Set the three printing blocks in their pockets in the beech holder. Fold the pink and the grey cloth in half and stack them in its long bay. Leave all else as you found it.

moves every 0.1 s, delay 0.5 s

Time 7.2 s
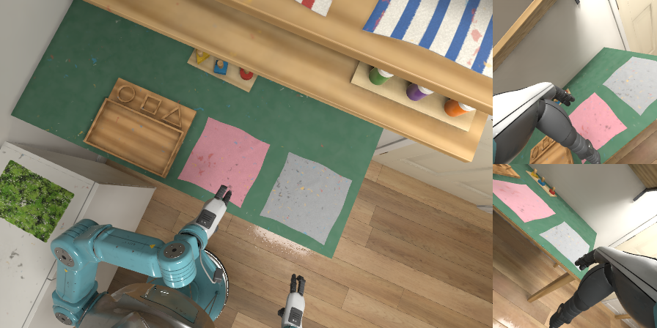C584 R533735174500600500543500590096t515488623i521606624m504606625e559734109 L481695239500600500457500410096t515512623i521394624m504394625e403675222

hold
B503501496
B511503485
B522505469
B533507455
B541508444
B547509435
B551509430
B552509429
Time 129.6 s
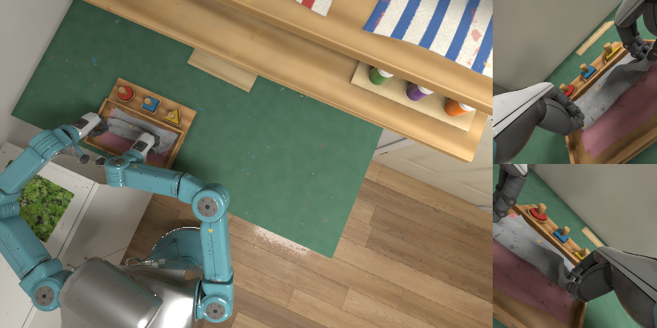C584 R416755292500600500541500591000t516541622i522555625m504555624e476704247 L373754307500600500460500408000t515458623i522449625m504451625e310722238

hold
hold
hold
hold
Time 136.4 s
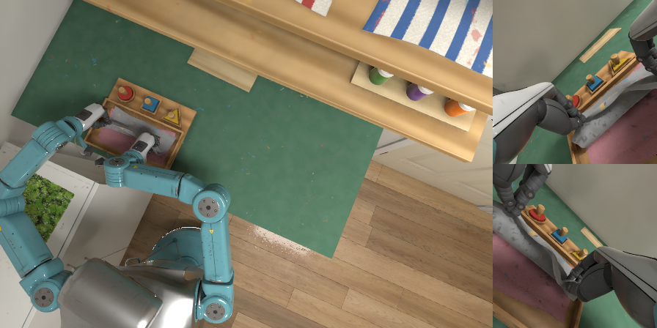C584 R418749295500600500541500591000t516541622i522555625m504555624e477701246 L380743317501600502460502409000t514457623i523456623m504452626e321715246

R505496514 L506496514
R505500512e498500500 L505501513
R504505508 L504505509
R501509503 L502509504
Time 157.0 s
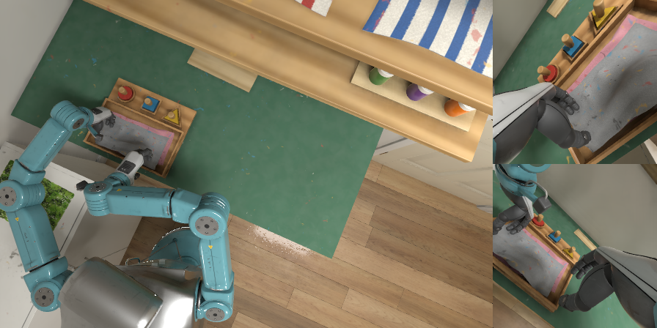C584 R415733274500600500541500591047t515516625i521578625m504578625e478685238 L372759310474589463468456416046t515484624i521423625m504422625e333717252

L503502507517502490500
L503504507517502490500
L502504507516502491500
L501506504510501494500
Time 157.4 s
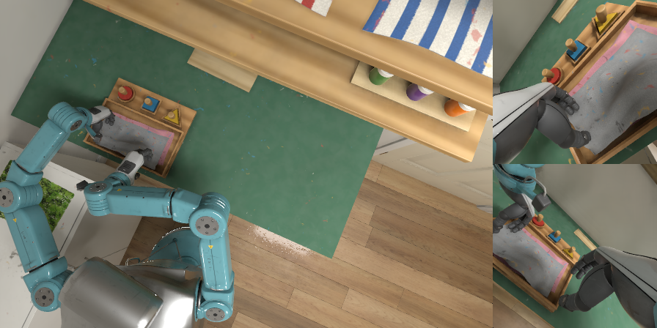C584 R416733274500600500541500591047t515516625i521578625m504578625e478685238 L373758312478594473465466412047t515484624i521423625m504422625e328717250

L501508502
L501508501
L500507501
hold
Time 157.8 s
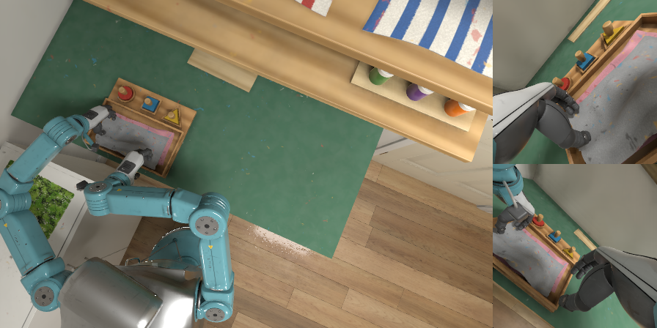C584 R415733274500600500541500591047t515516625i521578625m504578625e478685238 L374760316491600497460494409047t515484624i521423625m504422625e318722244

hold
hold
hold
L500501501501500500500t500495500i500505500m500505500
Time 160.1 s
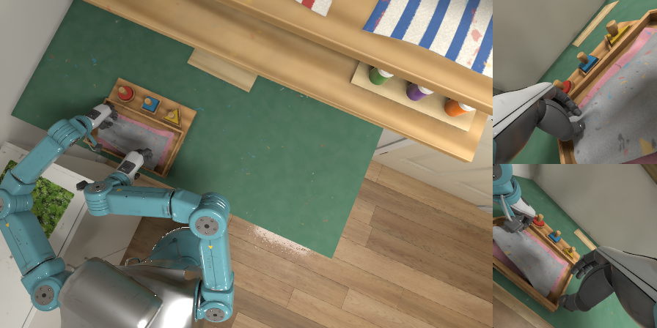C584 R415733274500600500541500591047t515516625i521578625m504578625e478685238 L376763320493600501459499409014t515466624i521439625m504437625e319724245

L502495503t500522500i500478500m500482500
L502495504i500483500m500485500
L501494504
L501493503t500504500
L501490502
L501486502
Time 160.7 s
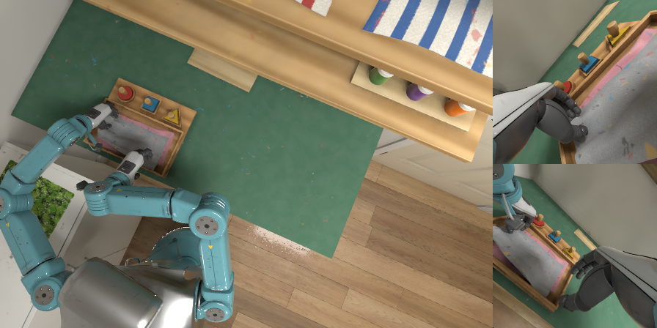C584 R415733274500600500541500591047t515516625i521578625m504578625e478685238 L376762320493600501460498409041t515481625i521424626m504424626e319724246

L501477502e503486501
L499470499
L491468492500500499500
L481471485500500498500
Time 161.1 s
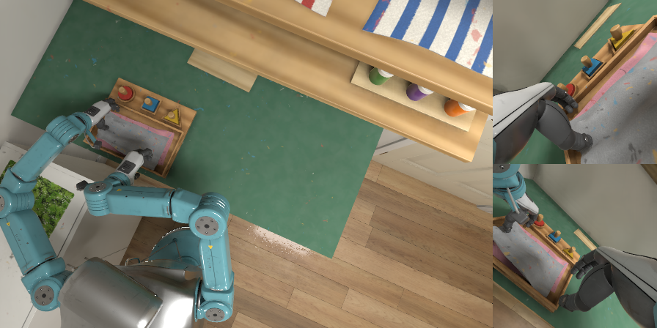C584 R415733274500600500541500591047t515516625i521578625m504578625e478685238 L377759322493600501459498409060t515490624i521416626m504416625e321723246

L471474478499500497500
L467475473499500497500
L465475471499500497500
L467477473499500497500
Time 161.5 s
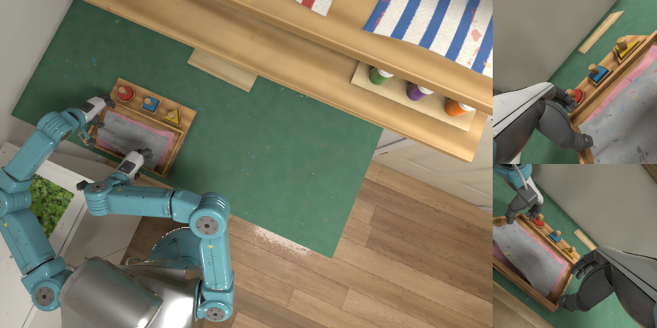C584 R416733274500600500541500591047t515516625i521578625m504578625e478685238 L376748321494600501459499409060t515491625i521416626m504416625e321717246

L479486483
L492495494
hold
hold
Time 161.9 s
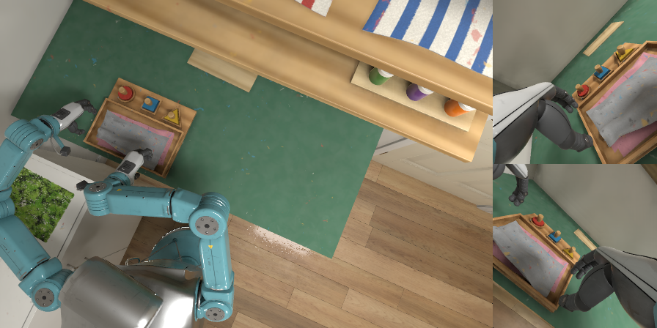C584 R415733274500600500541500591047t515516625i521578625m504578625e478685238 L362737310498600501459500409060t515491625i521416626m504416625e309715237

hold
hold
hold
hold
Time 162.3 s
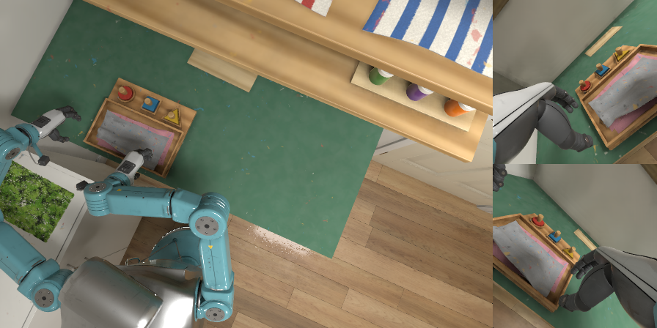C584 R416733274500600500541500591047t515516625i521578625m504578625e478685238 L357733306500600501459500409060t515491625i521416626m504416625e305715233

hold
hold
hold
hold
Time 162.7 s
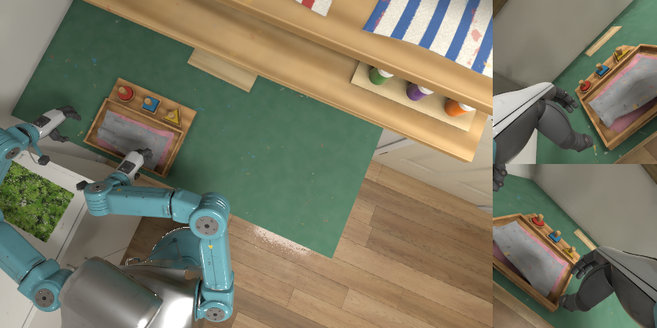C584 R415733274500600500541500591047t515516625i521578625m504578625e478685238 L357733306500600500459500409060t515491625i521416626m504416625e305715233

hold
hold
hold
hold
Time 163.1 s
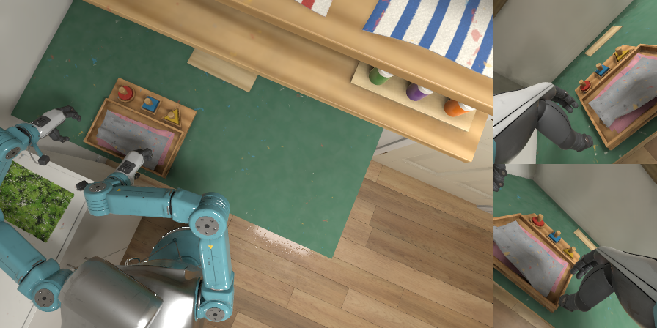C584 R415733274500600500541500591047t515516625i521578625m504578625e478685238 L357733306500600500460500409060t515491625i521416626m504416625e305715233

done
